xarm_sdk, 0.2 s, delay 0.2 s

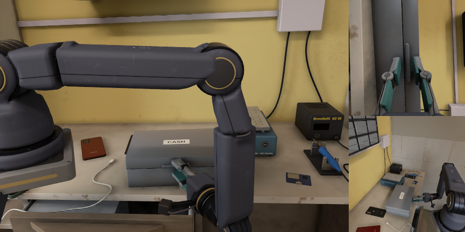R 419 92 63, -10 99 0, 0 0 100, 22. Camera 206 -501 451, 31 88 -36, 94 -35 -4
arm.set_servo_cartesian([419.3, 92.2, 63.1, 89.8, 0.2, -174.2])
arm.set_gripper_position(197)

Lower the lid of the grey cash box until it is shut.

arm.set_servo_cartesian([421.8, 69.0, 71.5, 91.6, -0.8, -174.2])
arm.set_gripper_position(445)
